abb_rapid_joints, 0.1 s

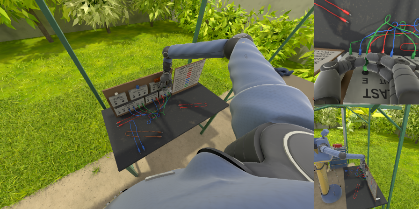R joints 92 47 -109 82 -71 3 27, 853 -436 219, 3 1 -100, -14 99 1, 1, tips 0 -14 159, 15 8 161, -15 11 161. Torso joints 923. Base. Head -23 49. Camera 130 -40 915, 60 -26 -76, -40 -92 0
MoveAbsJ [91.9,47.4,-109.4,82.1,-70.6,2.8,27.3], vmax, fine, tool0;
g_MoveTo 1.0;
Set_thumb [0.0,-13.9,159.4];
Set_index [15.2,8.4,160.6];
Set_middle [-15.2,10.9,161.1];
Set_torso [922.9];
Set_base [0.0,0.0,0.0];
Set_head [-23.3,48.8];

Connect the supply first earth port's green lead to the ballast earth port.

MoveAbsJ [91.9,47.1,-109.4,81.4,-70.7,3.0,27.0], vmax, fine, tool0;
g_MoveTo 0.0;
Set_thumb [0.0,8.1,143.4];
Set_index [15.2,-8.3,149.6];
Set_middle [-15.2,-8.9,149.2];
